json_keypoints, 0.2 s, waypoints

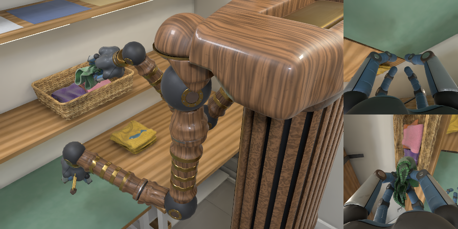R 689 114 610, 88 1 -47, -34 71 -62, 12, tips 0 -15 178, 18 2 178, 0 17 177, -11 -7 175. L 633 319 211, 52 -24 -82, 6 97 -24, 37, tips 0 29 179, 28 0 179, 0 -28 179, -29 0 179. Base. Camera -406 785 1196, 59 -59 -55, -72 -69 -3
{"right": {"points": [582.8, 112.9, 666.9, 694.1, 102.4, 620.5, 683.3, 125.1, 600.5], "thumb": [0.0, -14.7, 178.3], "index": [18.2, 2.0, 177.9], "middle": [-0.4, 17.1, 177.1], "ring": [-10.5, -7.0, 175.0]}, "left": {"points": [570.8, 347.2, 309.3, 635.0, 346.5, 204.0, 631.6, 291.0, 217.8], "thumb": [0.0, 28.6, 179.0], "index": [28.1, -0.4, 178.8], "middle": [0.1, -28.4, 178.5], "ring": [-29.1, -0.4, 178.7]}, "base": [0.0, 0.0, 0.000]}

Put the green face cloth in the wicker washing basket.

{"right": {"points": [587.3, 114.9, 664.2, 696.7, 108.6, 614.2, 690.0, 122.8, 601.8], "thumb": [0.0, 15.4, 156.1], "index": [-22.9, -0.3, 145.7], "middle": [0.0, -22.9, 146.3], "ring": [24.8, 0.2, 146.7]}, "left": {"points": [574.2, 349.1, 307.0, 638.1, 348.5, 201.4, 634.7, 292.8, 215.4], "thumb": [0.0, 28.7, 179.0], "index": [28.2, -0.4, 178.8], "middle": [0.1, -28.5, 178.5], "ring": [-28.6, -0.4, 178.6]}}
